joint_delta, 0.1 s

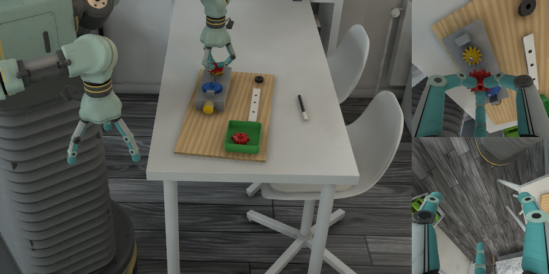R joints 102 9 -87 86 -118 117 129, 484 26 218, 0 0 -100, 0 100 0, 142, tips 0 -82 147, 71 41 147, -71 41 147. L joints 48 125 -77 124 -101 69 35, 151 565 98, 0 0 -100, 60 80 0, 14, tips 0 14 131, 13 -8 131, -13 -7 130. Torso joints 263. Camera 1494 -385 1030, -67 45 -59, 56 83 1

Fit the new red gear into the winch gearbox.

L501494488500492489510486t500497499i496502498m504502498
